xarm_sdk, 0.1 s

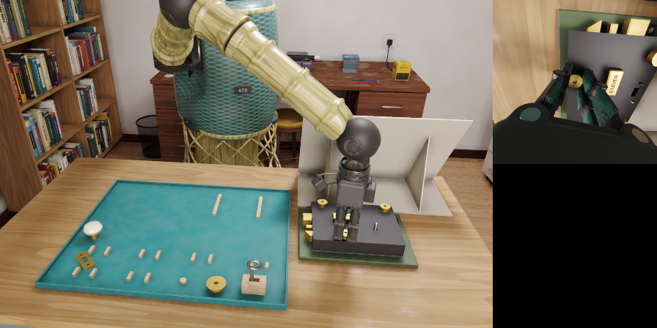R 839 90 75, -1 2 -100, -84 55 2, 21. Base. Camera 1492 -305 641, -85 21 -48, 24 97 0
arm.set_servo_cartesian([838.8, 90.0, 74.6, 178.9, 0.4, -123.2])
arm.set_gripper_position(159)
base.move(0.0, 0.0, 0.0)

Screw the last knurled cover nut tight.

arm.set_servo_cartesian([839.0, 90.0, 74.4, 179.6, -0.3, -131.0])
arm.set_gripper_position(251)
